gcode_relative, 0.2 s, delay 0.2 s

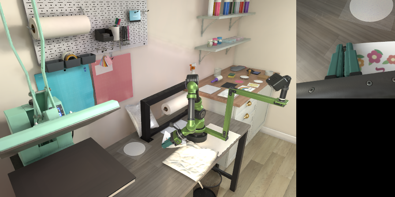R 372 -7 872, 52 -57 -64, -74 -67 0, 6. Camera 1216 735 1721, -63 -66 -41, -71 70 -2

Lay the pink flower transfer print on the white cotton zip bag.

G91 G1 X0.0 Y0.0 Z0.0 A0.0 B0.0 C0.0 S0.9
